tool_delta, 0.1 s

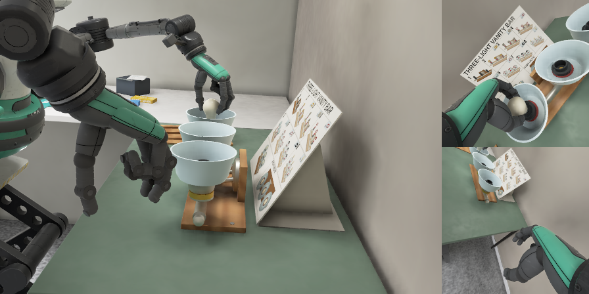R -100 225 506, 1 100 -1, 75 0 66, 62, tips 14 8 124, 23 85 125, 6 85 126, -10 40 66, -22 39 60. L -8 279 1225, -1 100 1, -94 -1 34, 34, tips 15 -22 124, 24 -71 126, 6 -71 125, -10 -41 56, -22 -41 51. Base. Camera 457, 2 30 95, 100 -6 0

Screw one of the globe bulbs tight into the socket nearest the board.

R500499500500500500501t500500500i500500500m500500500r500500499l501500500 L500501499500502555485t500484496i498510498m500510497r500498499l501501501 B500500500
